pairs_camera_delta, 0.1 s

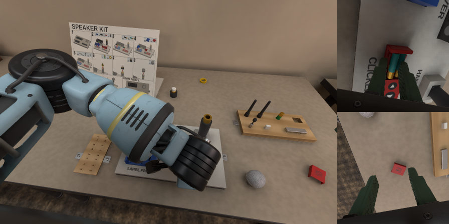R 395 59 306, 0 66 75, 12 -75 65, 48. L 52 158 445, 3 35 94, 12 -93 34, 19. Base. Camera 480, 0 -66 -75

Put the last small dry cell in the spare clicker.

L: position x=+0 y=+0 z=+0 rotation rx=+0.0 ry=+0.0 rz=-0.1 grip=+1 | base forward=+0 left=+0 turn_left=+0.0
